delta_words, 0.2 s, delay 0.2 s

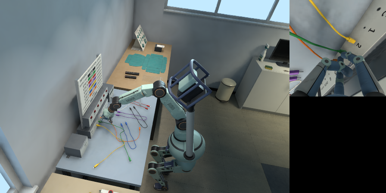R -237 1178 1153, -45 89 8, -88 -45 15, 23, tips 0 27 104, 7 14 149, -8 14 149. Base. Camera 1236, 6 61 79, 100 -10 0

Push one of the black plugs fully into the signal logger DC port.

R left 4 up 19 away 7 tipaway 0 close 12t500500502i499489498m501489497 B500500500
